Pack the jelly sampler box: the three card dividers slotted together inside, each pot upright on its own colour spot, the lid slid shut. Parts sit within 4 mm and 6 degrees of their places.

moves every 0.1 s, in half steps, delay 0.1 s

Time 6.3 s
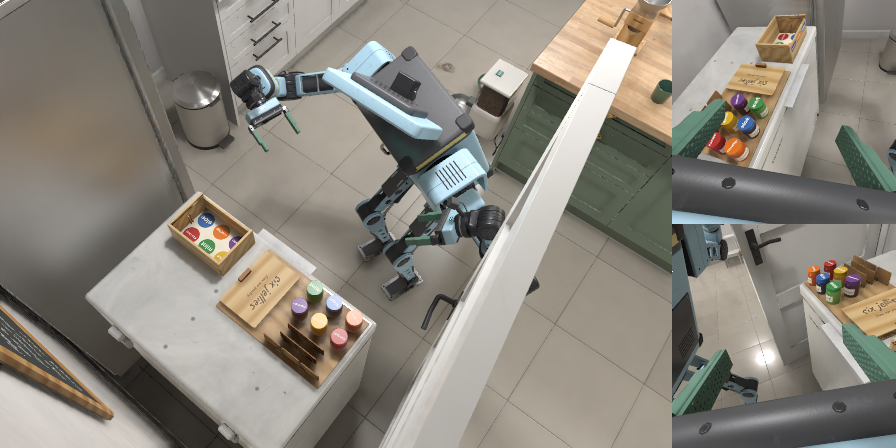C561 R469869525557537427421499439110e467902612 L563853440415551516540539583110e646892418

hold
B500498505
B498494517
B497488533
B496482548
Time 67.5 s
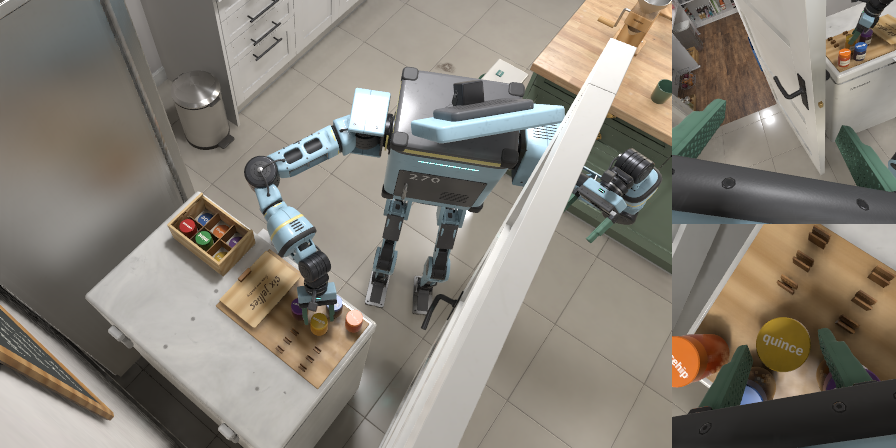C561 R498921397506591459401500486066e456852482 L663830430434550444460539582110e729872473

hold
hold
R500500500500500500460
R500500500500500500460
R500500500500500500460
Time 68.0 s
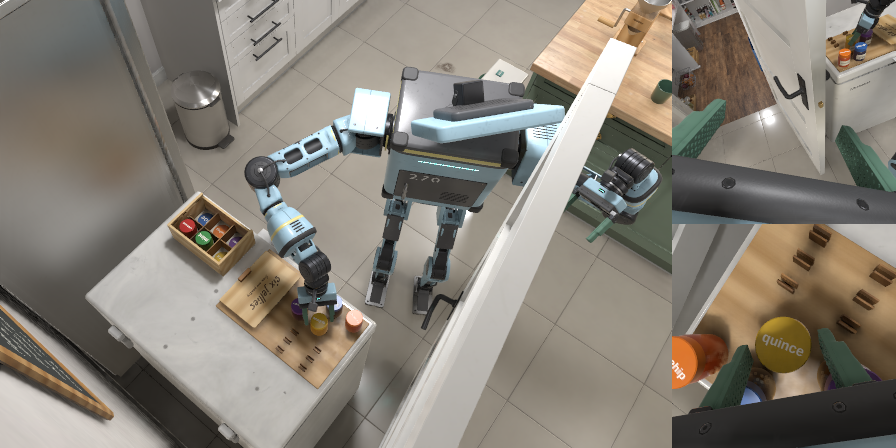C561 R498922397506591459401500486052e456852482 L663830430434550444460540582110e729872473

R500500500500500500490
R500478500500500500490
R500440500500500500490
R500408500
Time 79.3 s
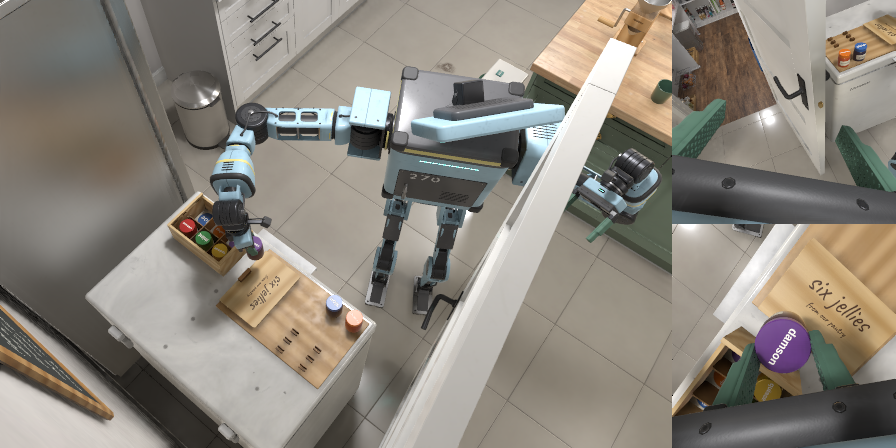C561 R443894452520598505522500402049e448839526 L663829430434550444460540582110e729873473

R426506581501514498500e508502563
R432506576501514498500e508506550
R459502547500508500500
R486498514
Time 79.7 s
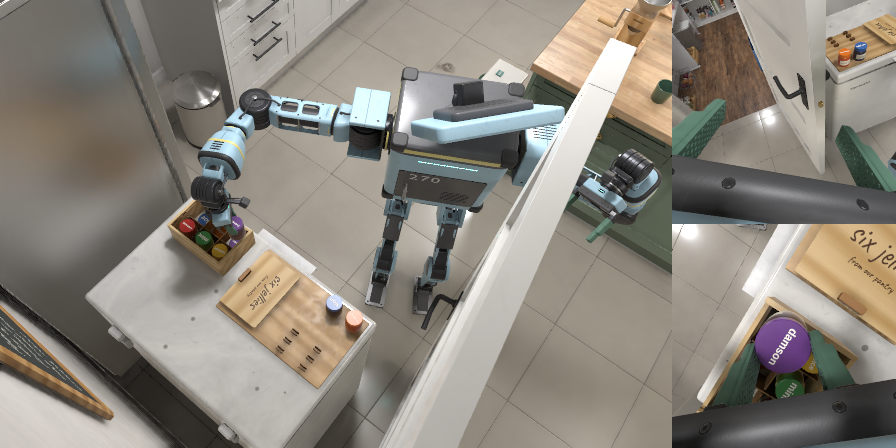C561 R429895469521598503512500401049e450840536 L663829430434550444460540582110e729872473

hold
hold
hold
hold
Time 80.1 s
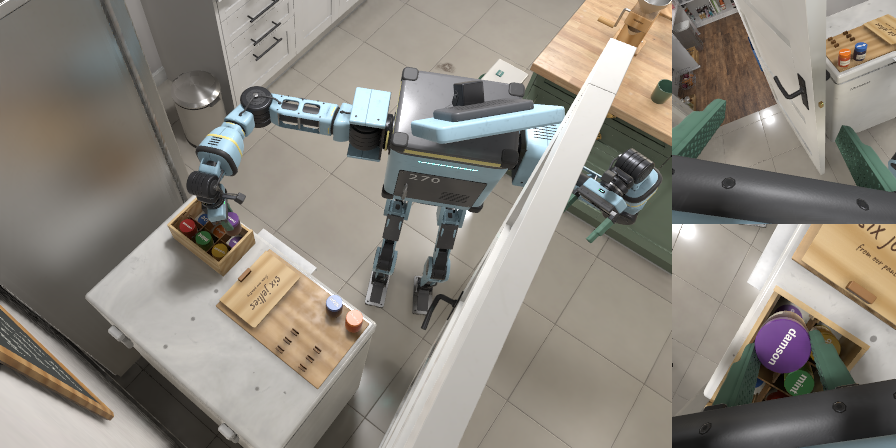C561 R428895469521598503512500401049e450840536 L663830430434550444460539582110e729872473

R502520501
R502542501
R500554500
R500560500
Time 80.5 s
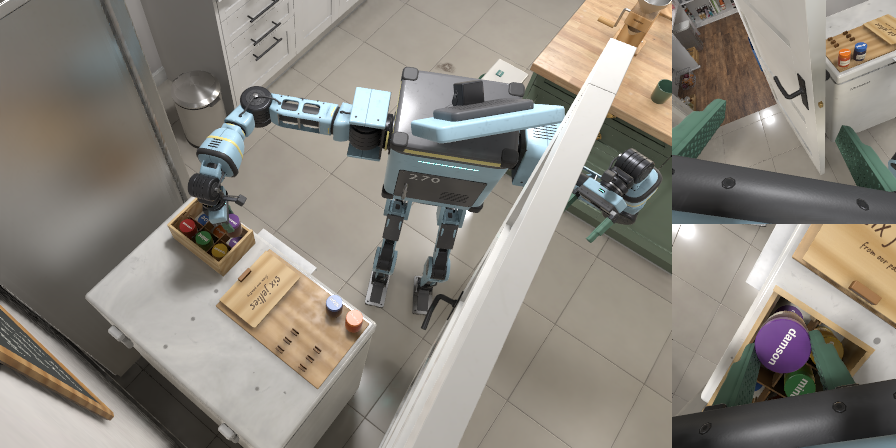C561 R428902469521598503512500401049e450840536 L663830430434550444460539582110e729872473

R500562500
R500560500500500500500
R499554502
R499548502
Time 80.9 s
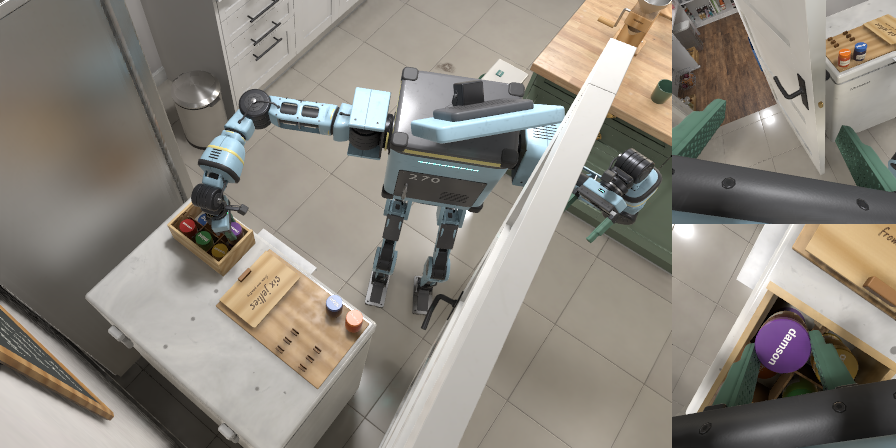C561 R428915470521598503512500401049e449841533 L663830430434550444460540582110e729872473

R500534500
R500522500
R500510500
hold
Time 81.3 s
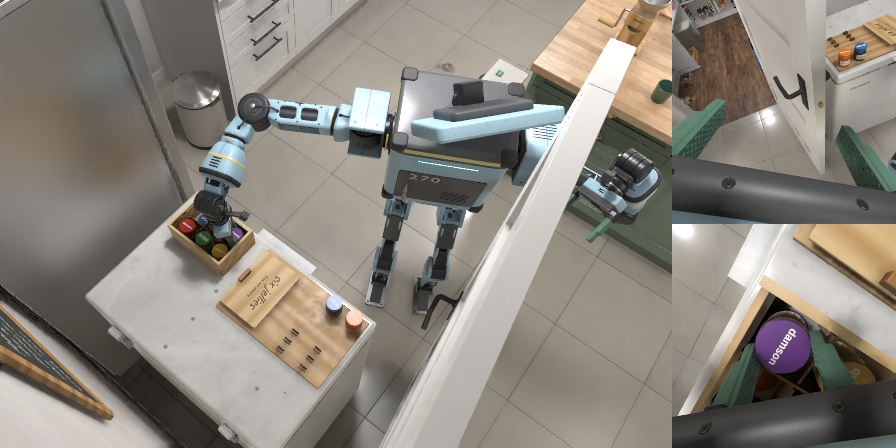C561 R428922470521598503512500401049e449841532 L663830430434550444460540582110e729872473

hold
R500500500500500500510
R500500500500500500505
R500494500
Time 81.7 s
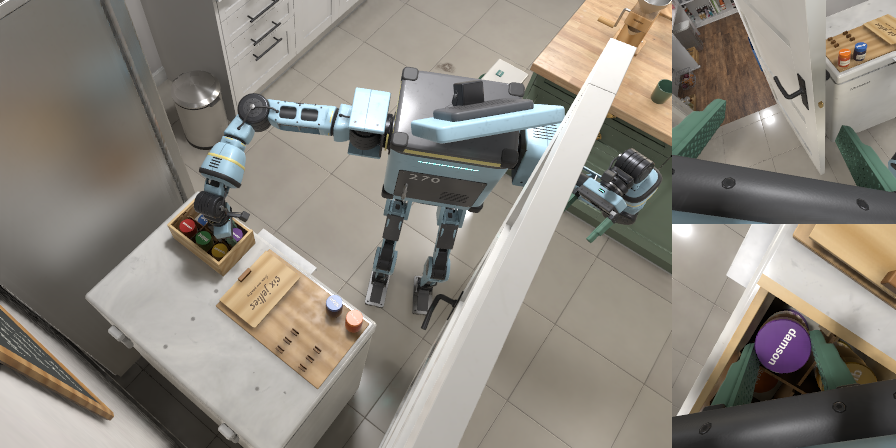C561 R428922470521598503512500401059e449841532 L663830430434550444460540582110e729872473

R494470501
R490440500
R491420498
R499414494500504500500
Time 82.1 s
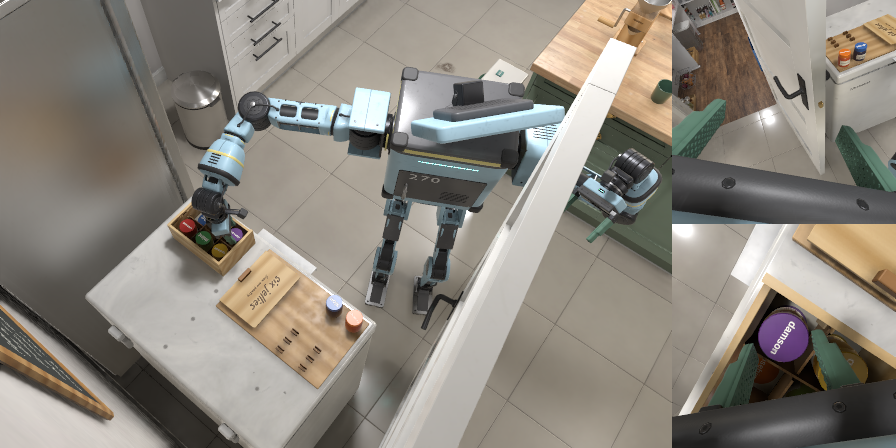C561 R427913469521598503512500401054e449840534 L663830430434550444460540582110e729872473

R524432481500516503500e500502510
R548458464501528506500
R559482456501534506500
R562498455501538506500
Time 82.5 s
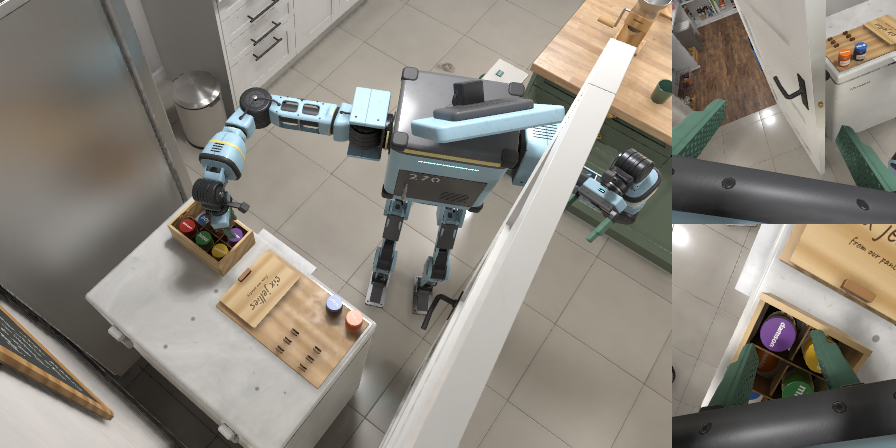C561 R433901464518598500497500400054e449840535 L663830430435550444460540582110e729872473

R561502454499538507500
R562502453501536508500
R564504454502536507500
R562504455502538507500
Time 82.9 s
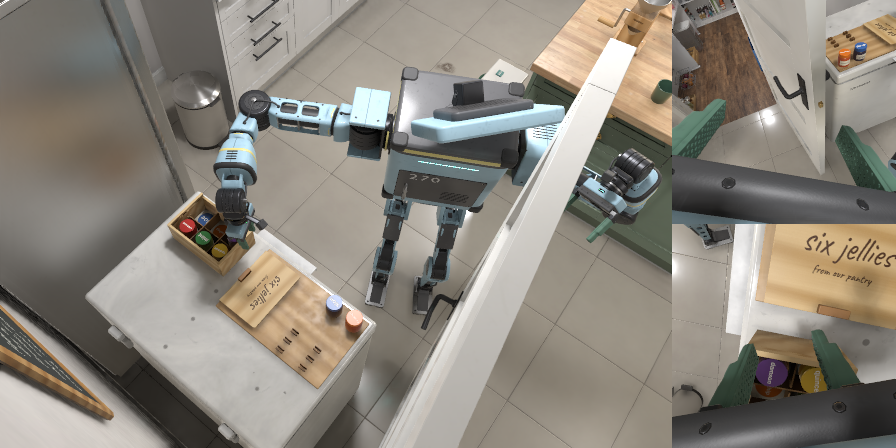C561 R447901454511599497470500405054e448840530 L663830430435550444460540582110e729872473

R561502454501538506500
R562502455502538504500
R562504455503538505500
R562504455505538507500
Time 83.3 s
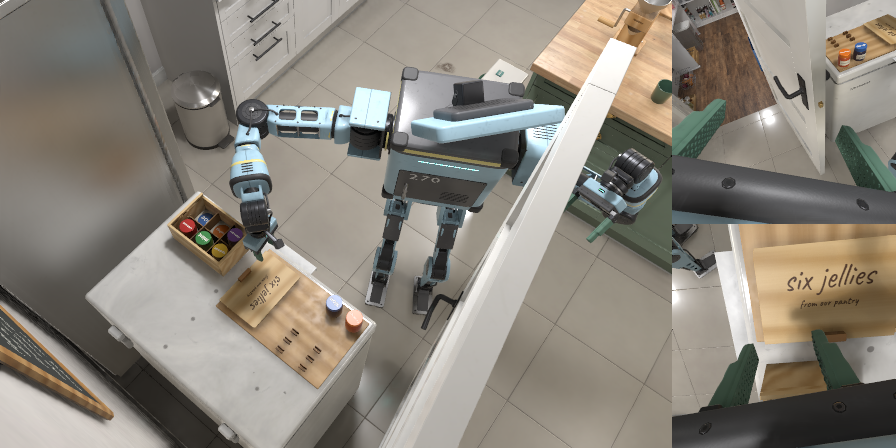C561 R460902444506600496444500417054e448841519 L663830430435550444460540582110e729872473

R562504455503538505500e502498434
R564502457505536504500e506494430
R563502458505536504500
R563504458506538505500
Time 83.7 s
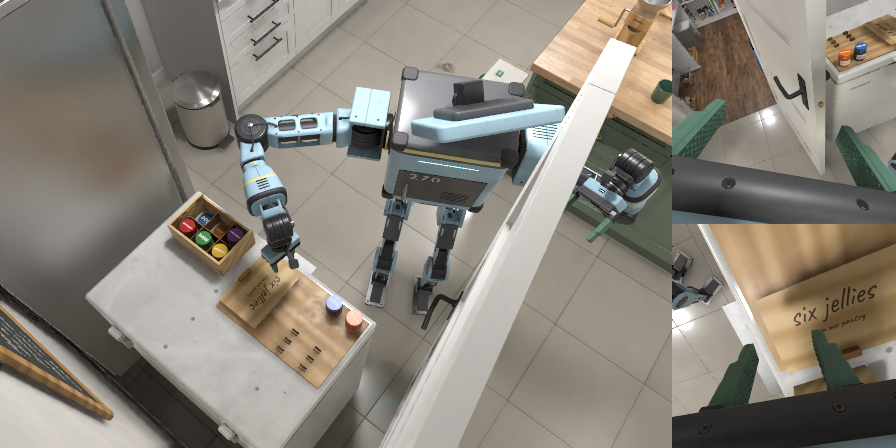C561 R474902434501600499423500436054e449840504 L663829430435550444460540582110e729872473

R564504457506538505500
R564502457506538502500
R563502458506538502500
R564502459506536502500
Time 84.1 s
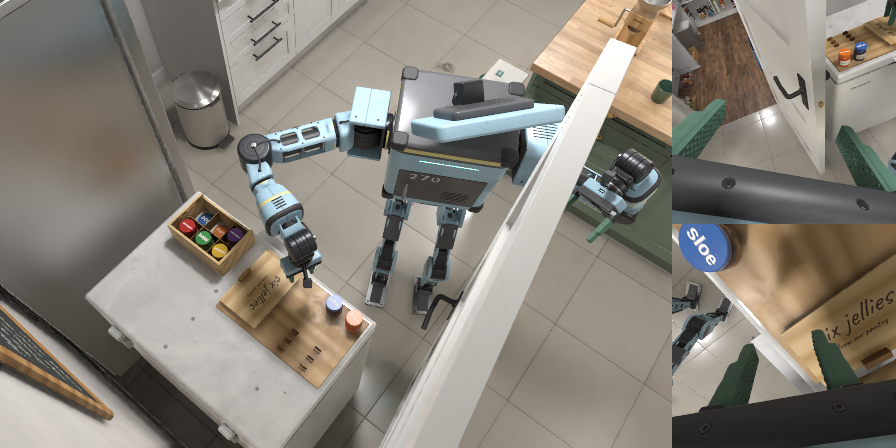C561 R487903424498600505408500460054e453841486 L663830430435550444460539582110e729872473

R565504458506536502500e535498425
R565508458507538501500e539498426
R565512458507538501500
R561522460506534499500
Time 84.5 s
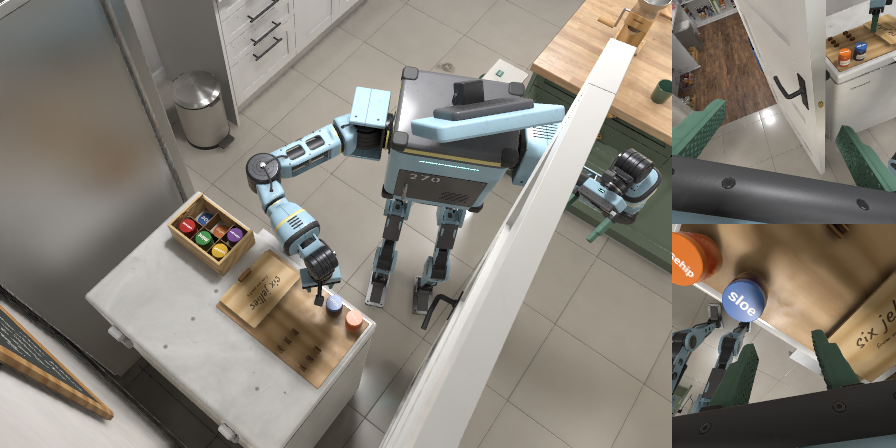C561 R501905415499599511401500488054e462842470 L663830430435550444460539582110e729872473

R543542473503522500500
R521556486503512500500
R507538495
R500514500
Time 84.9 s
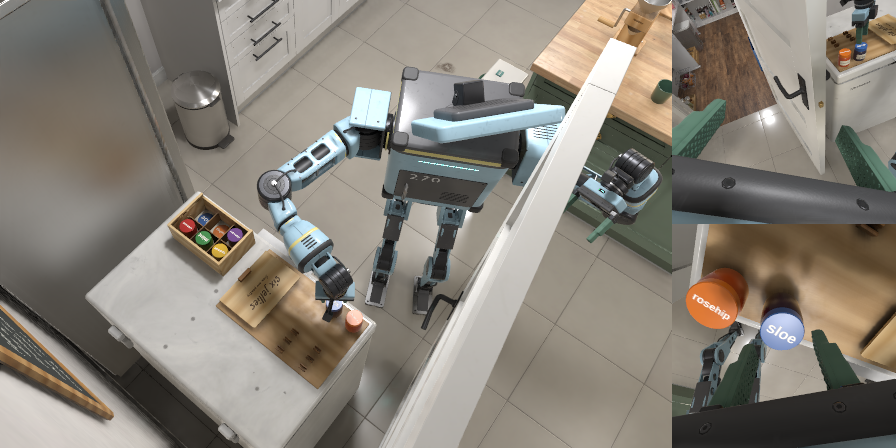C561 R509914410500599515400500503054e467846464 L664830430435550444460539582110e729872473

hold
hold
R500516500500500500512
R500530503
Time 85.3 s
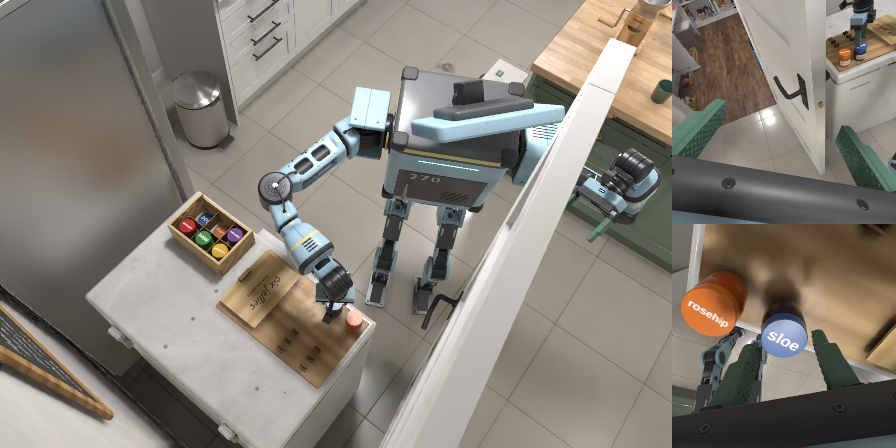C561 R509915410500599514400500503054e467847464 L664829430434550444460540582110e729872473

R500534503500498500500
R500526500
R500514500
hold
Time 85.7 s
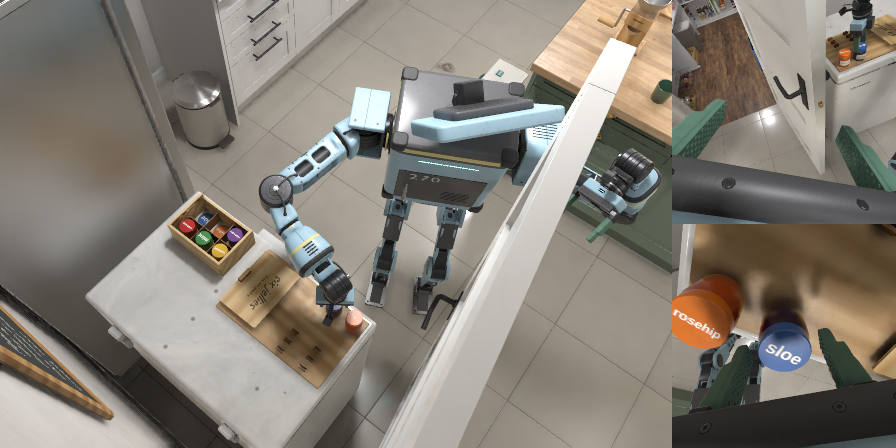C561 R509921410500599514400500502066e467849464 L663830430434550444460539582110e729872473

R500500500
hold
R500500500500500500460
R500500500500500500460
R500500500500500500460
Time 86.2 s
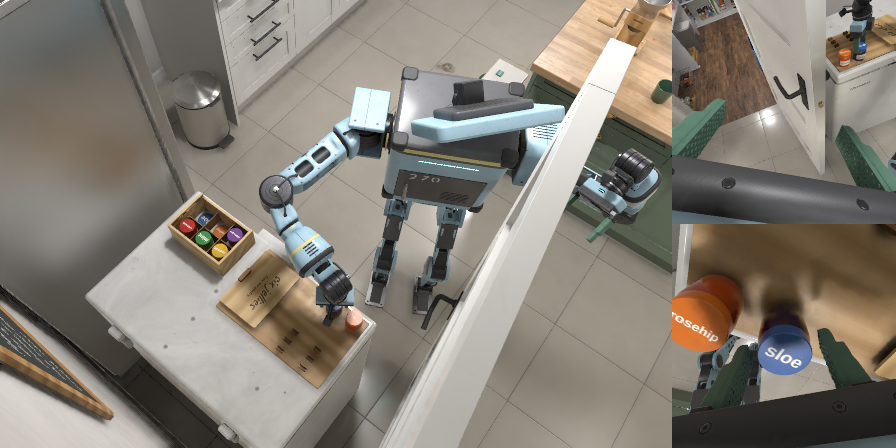C561 R509921410500599514400500502051e467849464 L663830430434550444460540582110e729872473

R500500500500500500460
R500492500500500500490
R500458500500500500490
R500420500500500500490
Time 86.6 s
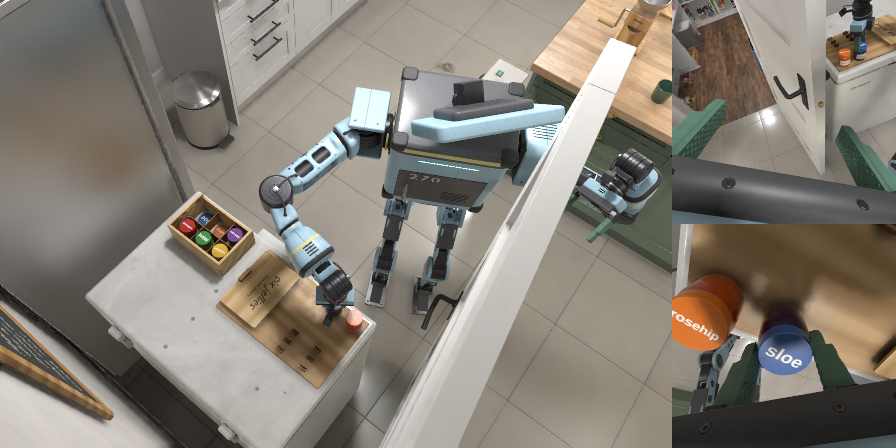C561 R509918410500599514400500502049e467848464 L663830430434550444460539583110e729873473

R499402502e492452506
R495404506e491454508
R476412517e481462523
R456428531e469472542
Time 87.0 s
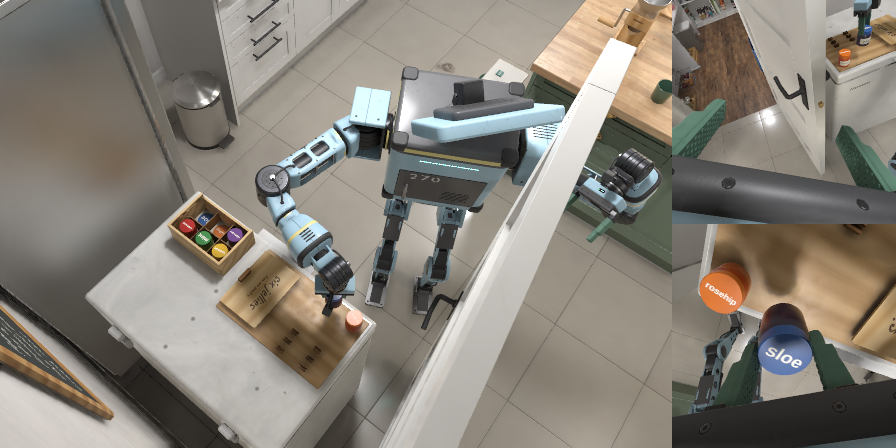C561 R507898412500599514400500502049e464839467 L664830430434550444460539583110e729873473

R434454546500498500500e458482564
R419484558500496500500e454496579
R414498561500496500500e456502585
R413504563e462504585
